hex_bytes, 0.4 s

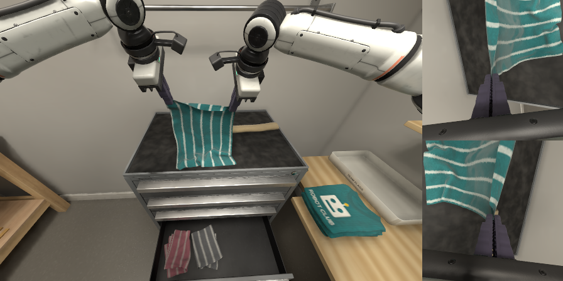R 77 230 461, -8 87 50, -5 -50 86, 3. L -142 198 449, 2 87 50, 4 50 -87, 2. Base. Head -3 40. Camera 1381, 0 64 77, 100 0 0

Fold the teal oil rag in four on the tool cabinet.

8277AB5EF81180780CF977FB85D5E67F4803800FA2800800800800800
